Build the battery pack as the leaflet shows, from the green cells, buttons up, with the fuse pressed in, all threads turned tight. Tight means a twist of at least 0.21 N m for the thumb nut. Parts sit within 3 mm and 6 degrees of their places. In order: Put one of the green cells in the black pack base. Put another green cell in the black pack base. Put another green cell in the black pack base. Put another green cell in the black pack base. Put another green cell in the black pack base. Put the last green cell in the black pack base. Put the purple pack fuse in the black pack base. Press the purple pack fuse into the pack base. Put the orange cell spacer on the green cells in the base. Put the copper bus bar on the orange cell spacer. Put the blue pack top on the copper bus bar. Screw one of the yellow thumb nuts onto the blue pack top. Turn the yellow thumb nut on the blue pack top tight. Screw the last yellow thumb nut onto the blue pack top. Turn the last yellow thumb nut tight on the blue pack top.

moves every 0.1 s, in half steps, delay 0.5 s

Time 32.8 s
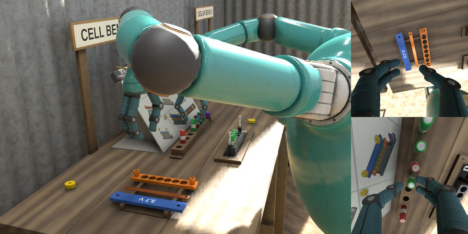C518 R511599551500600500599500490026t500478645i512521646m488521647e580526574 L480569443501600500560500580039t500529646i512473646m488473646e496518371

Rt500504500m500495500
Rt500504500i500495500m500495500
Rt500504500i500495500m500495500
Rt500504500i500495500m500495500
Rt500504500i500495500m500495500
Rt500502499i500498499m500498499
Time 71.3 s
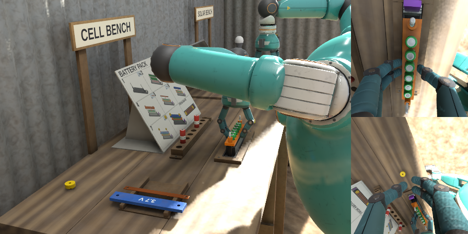C518 R581569580500600500573500432008t500487646i512512647m488512647e655515583 L544603521499600499594500466037t500528649i512474649m488474649e495535466

L500496500t500498499i500503499m500502499
L500478500t500489499i500512500m500512500
L498454499t500488500m500512500
L495436492500496500500t500489500i500511500m500512500
L485432482499490502500t500492500i500511500m500511500
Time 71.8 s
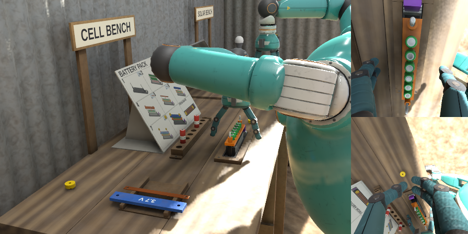C518 R581569580500600500573500432008t500487646i512512647m488512647e655515583 L544603521499600499594500466126t500574646i512427647m488428647e495535466

L464456455500474500500i500511500m500512500
L443484431500458500500t500495500i500511500m500512500
L433500420498450499500t500494499i500511498m500512496
L433504418498448499500t500493500i500511494m500512492e457492400
L433504418500450500500t500492500i500512489m500513486e465490395
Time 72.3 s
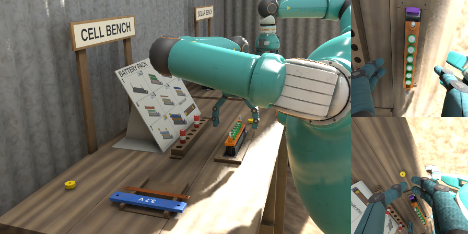C518 R581569580500600500573500432008t500487646i512512647m488512647e655515583 L543592520499600499595501468103t500561646i512440647m488441647e495530465

L433502418500450500500t500491498i500513486m500511488e471496389
L433504418498450499500t500491494i500511489m500510491e479496387
L431502417498450499500t500491491i500510494m500510496
L433502418500450500500t500490488i500509498m500506499
L433504418500450500500t500489489i500505500m500505500
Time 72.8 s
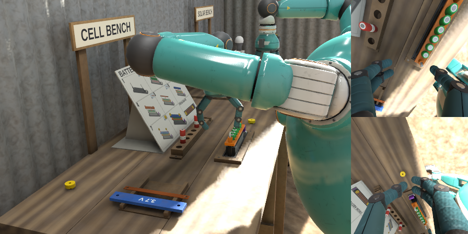C518 R581569580500600500573500432008t500487646i512512647m488512647e655515583 L527589500500600499600500509074t500551646i512459643m488461641e484526444

L433504418498450499500t500490493i500505500m500505500
L433502418498450499500t500493497i500504500
L433502418499450502500t500494499e533488403
L433504418499450502500t500495500e538488409
L435510421496452502500t500497500e536492424
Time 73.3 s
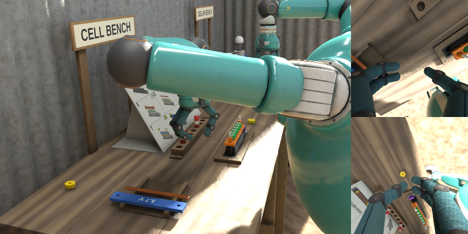C518 R581569580500600500573500432008t500487646i512512647m488512647e655515583 L509590478501600500584500554043t500536635i512475631m488476631e480525413

L443520431493458503500t500495498i500502499m500502499
L463538457484474507500t500499500i500501500m500501500
L484556481476488509500t500496499i500504499m500504499
L497558498476496509500t500498501i500500501m500500501
L501546503481500508500t500497499i500502499m500502499
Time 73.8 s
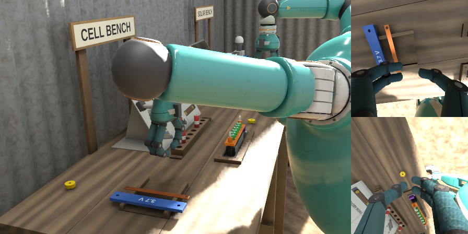C518 R581569580500600500573500432008t500487646i512512647m488512647e655515583 L491591455501600499550500587028t500525630i512480631m488480630e487523384

L501526503490500505500t500500501i500498501m500498501
L500508500496500502500
hold
Li500499500
L502504501
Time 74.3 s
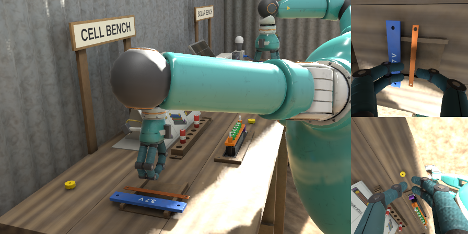C518 R581569580500600500573500432008t500487646i512512647m488512647e655515583 L484603447496598483534518592021t500521629i512482630m488482630e486526384

L502518501
L500532500
L500538500
L500534500
L500520500
